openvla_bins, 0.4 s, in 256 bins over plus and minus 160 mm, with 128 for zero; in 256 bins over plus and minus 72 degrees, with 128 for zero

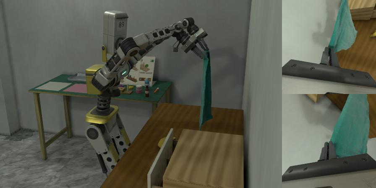R 343 -211 1747, 72 70 1, -30 29 91, 3. L 400 -273 1913, 50 84 -23, -76 55 34, 6. Base. Camera 1679, -2 -95 -32

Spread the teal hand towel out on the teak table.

128 128 128 128 128 128 1 128 128 128 128 128 128 17 128 128 128
